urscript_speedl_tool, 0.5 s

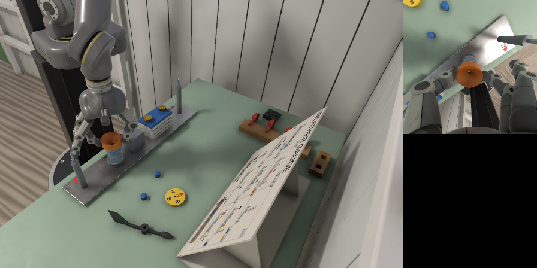R -237 558 576, -3 100 -2, -97 -3 -25, 50, tips 0 -39 176, 30 95 177, 0 35 178, -30 94 176. Base. Camera 665, 3 68 74, 100 -4 0

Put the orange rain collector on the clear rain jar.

speedl(in_tool([0.001, 0.000, 0.004, 0.00, 0.00, 0.00]), a=5)
rq_move(197)
set_thumb([0.000, 0.000, 0.000])
set_index([0.000, 0.000, 0.000])
set_middle([0.000, 0.000, 0.000])
set_ring([0.000, 0.000, 0.000])
set_base([0.000, 0.000, 0.000])
